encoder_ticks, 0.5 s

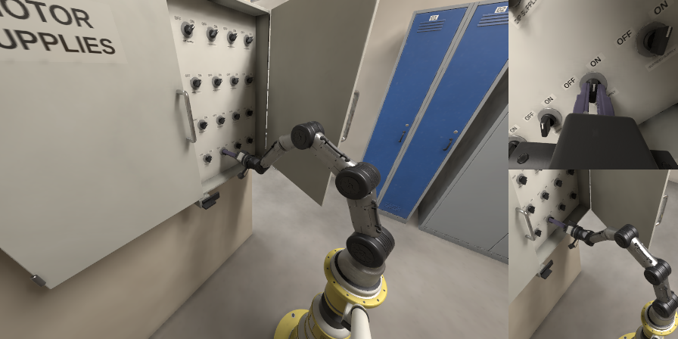R joints 14 27 31 82 -18 -51 56, 690 -110 1055, 100 0 0, 0 -71 -71, 10. Camera 57 430 1431, 55 -67 -51, -77 -63 0
2204,2351,2406,2978,1847,1465,2689,10

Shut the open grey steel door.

2207,2343,2411,2988,1844,1459,2690,24
